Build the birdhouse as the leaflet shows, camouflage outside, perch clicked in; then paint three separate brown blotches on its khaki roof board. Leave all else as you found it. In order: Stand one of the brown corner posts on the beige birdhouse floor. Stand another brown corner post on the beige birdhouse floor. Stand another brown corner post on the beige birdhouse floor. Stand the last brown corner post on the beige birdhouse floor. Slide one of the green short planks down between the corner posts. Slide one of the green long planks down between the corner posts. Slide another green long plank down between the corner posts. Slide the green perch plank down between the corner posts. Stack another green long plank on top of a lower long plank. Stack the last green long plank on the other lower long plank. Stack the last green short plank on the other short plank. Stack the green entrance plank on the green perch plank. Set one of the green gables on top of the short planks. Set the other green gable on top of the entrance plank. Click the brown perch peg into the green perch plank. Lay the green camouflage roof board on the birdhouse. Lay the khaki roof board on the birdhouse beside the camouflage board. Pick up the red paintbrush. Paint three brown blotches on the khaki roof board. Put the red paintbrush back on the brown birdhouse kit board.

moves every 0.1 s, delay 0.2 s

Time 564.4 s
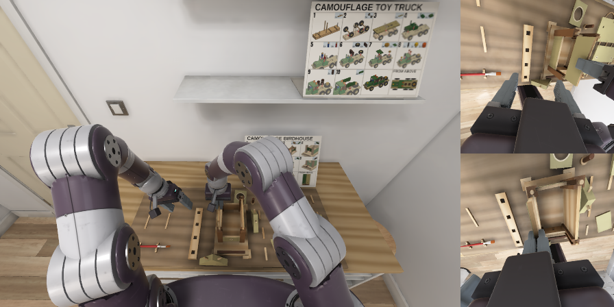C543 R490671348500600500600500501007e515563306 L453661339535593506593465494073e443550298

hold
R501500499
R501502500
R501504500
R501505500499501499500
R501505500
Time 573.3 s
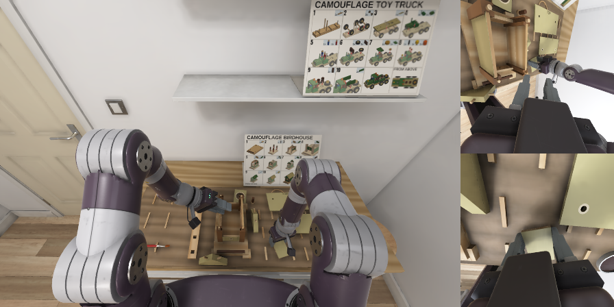C543 R554714327500600501596500528054e553587319 L497655335574567510567427490030e453553301

R483473505500502500500e486474506 Le500500500
R481473506500503500500
R480474507500503500500
R480474507500503501500
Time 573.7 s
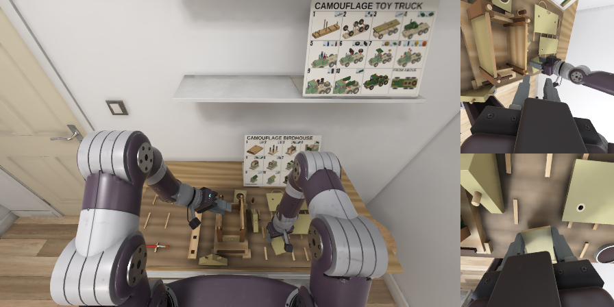C543 R550707329500600501597500526054e549580319 L497656335574566510567427490030e453554302

R480476507500503504500
R479477506500503506500
R479477506501503507500
R479475507501503509500
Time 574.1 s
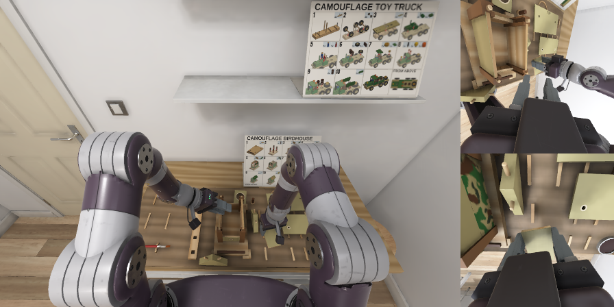C543 R542696332498600501598501522054e543571314 L497656335574566510567427490030e453555302

R470468510501504516500e505485480
R460460514502505525500e509484481
R454458516502505531500e511488490
R455460518502505533500
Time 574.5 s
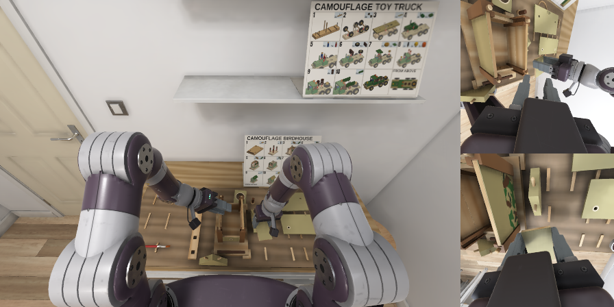C543 R532685336484599503598515516054e543564306 L497656335574566510567427490030e453554301

R462467516502504530500
R471474512502503524500
R482483507502502516500
R491492503501501508500
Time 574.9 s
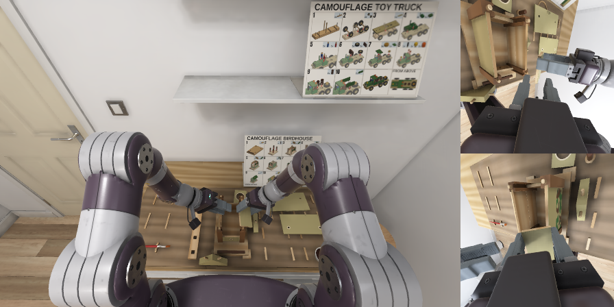C543 R513670343445583508584554510054e546561303 L497657335574566510567427490030e453555302

R496497501500501504500
hold
hold
hold
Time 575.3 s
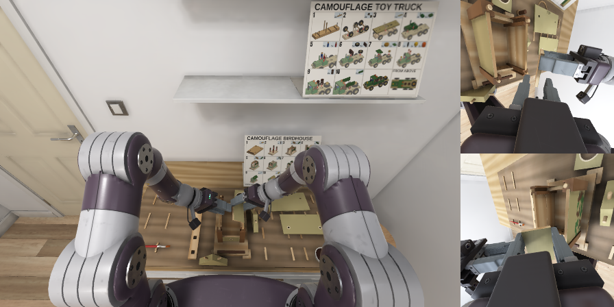C543 R508665345434574510575565510054e547563304 L497656335574566510567427490030e453555302

Re499494507
Re499492511
hold
hold
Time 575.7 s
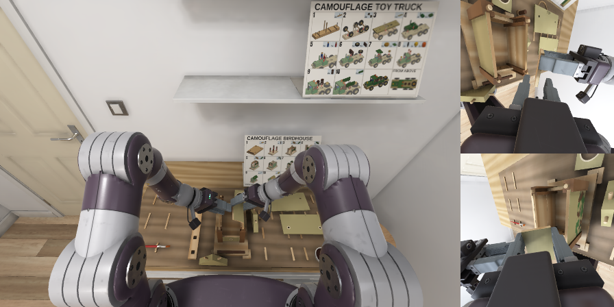C543 R508665345433574510574566509054e547562304 L497656335574566510567427490030e453555302

L503501499
L506504499499500500500
L511508500
L514510501
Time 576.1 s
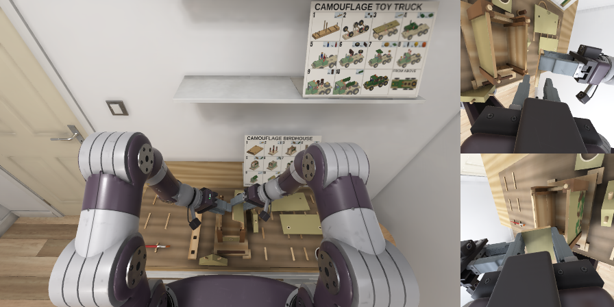C543 R508665345433574510574566509054e547562305 L497657335574566510567427490030e454555302

L515511501500500499500
L514511500
L510507500
L505504499500500500470
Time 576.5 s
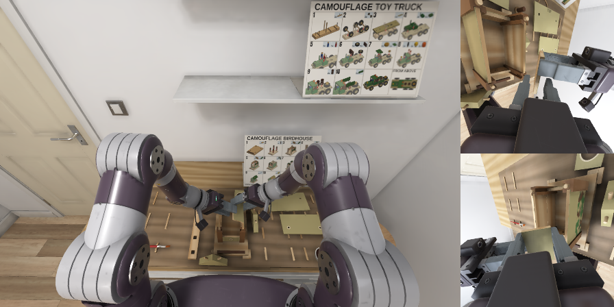C543 R508665345433574510574566509054e547562305 L503661336574566509567426491030e457558305

L502501499
hold
hold
R500499499500500500519
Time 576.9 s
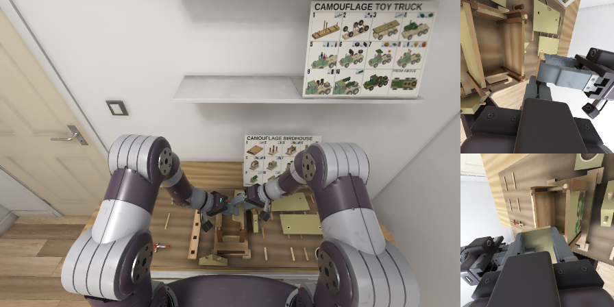C543 R508665345433574510574566509054e547562304 L506664336575566508567426491007e459560307

hold
hold
hold
R500499498
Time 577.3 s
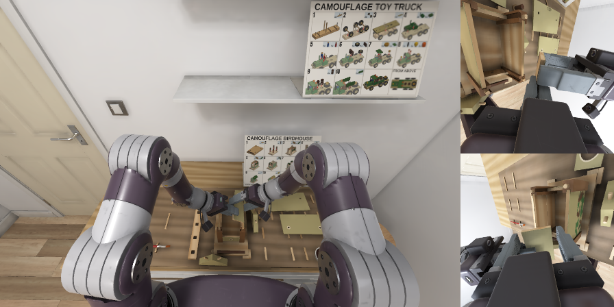C543 R508665345433574510575566509073e547562304 L506664336575566509567426491007e459560307

R503496498
R507493498 L500499499500499500500
R517490496 L500500501498498501500
R528488495 L500500504495495503500
R540489493 L500501509489490507500
